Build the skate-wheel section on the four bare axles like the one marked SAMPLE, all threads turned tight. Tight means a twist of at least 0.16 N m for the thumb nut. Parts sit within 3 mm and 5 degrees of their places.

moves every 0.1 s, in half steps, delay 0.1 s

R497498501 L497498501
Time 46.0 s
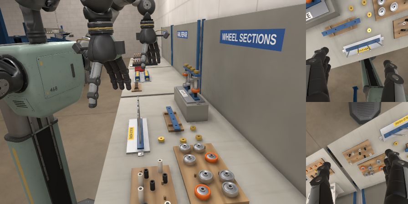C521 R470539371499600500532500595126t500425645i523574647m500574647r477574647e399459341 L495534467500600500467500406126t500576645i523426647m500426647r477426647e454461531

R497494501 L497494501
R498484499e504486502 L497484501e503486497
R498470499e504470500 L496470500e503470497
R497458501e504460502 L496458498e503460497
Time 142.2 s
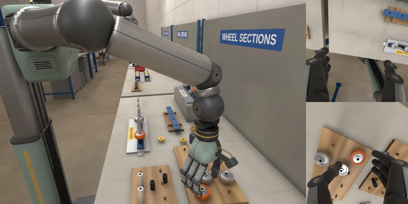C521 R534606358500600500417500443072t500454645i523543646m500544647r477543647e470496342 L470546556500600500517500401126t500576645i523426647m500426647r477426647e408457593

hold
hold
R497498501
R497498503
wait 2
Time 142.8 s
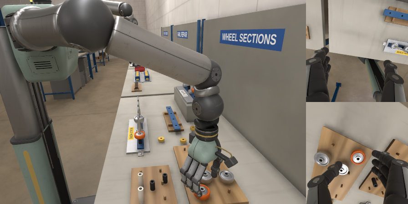C521 R534606358500600500418500443072t500454645i523543646m500544647r477543647e470496342 L470546556500600500517500401126t500576645i523426647m500426647r477426647e408457593

hold
R496522500t500504500i500496500m500497500r500496500
R493542501t500507500i500493500m500493500r500493500
R495542502t500510500i500490500m500490500r500490500
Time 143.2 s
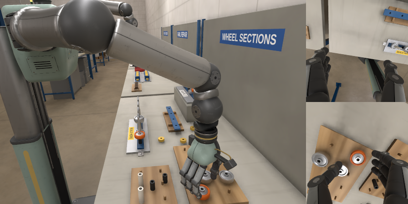C521 R533610359500600500418500443068t500457645i523541646m500542647r477541647e471499343 L470546556500600500517500401126t500576645i523426647m500426647r477426647e408457593

R497530501t500512500i500489500m500489500r500489500
R497518501t500503500i500498500m500498500r500498500
R498508499t500514497i500493499m500493499r500493499
Rt500502500i500498500m500498500r500498500
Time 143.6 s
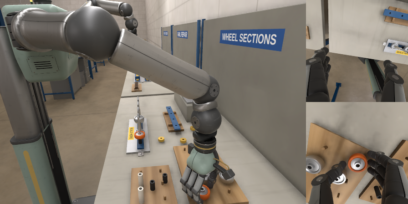C521 R533615359500600500418500443051t500466645i523533646m500534647r477533646e472501344 L470546556500600500517500401126t500576645i523426647m500426647r477426647e408457593

Rt500504500i500496500m500495500r500496500
Rt500509499i500496500m500494499r500496500
Rt500519494i500491498m500489497r500491498
R497494501t500521493i500491498m500488497r500490498
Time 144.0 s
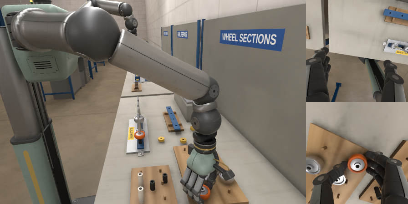C521 R533615359500600500418500443043t500471644i523527646m500532647r477527646e472501344 L470546556500600500517500401126t500576645i523426647m500426647r477426647e408457593

R497488501t500513496i500496499m500490498r500495499
R496476498t500510498i500498500m500488498r500497500
R494462504t500506500i500500501m500489499r500499501
R481450531500496500500t500503500i500501501m500491499r500500501
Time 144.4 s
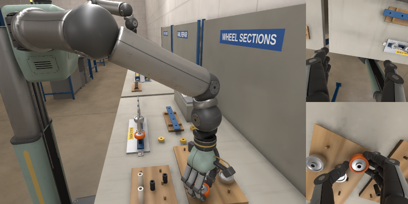C521 R533611359500600500417500443043t500473644i523523645m500534647r477524646e471499343 L470546556500600500517500401126t500576645i523426647m500426647r477426647e408457593

R470444563500494500500t500502500i500503501m500492499r500501500
R461444584500490500500t500501500m500493499r500502500
R458452591500488500500t500501500
R456458592500486500500t500501500i500502500m500494499r500502500e510480513
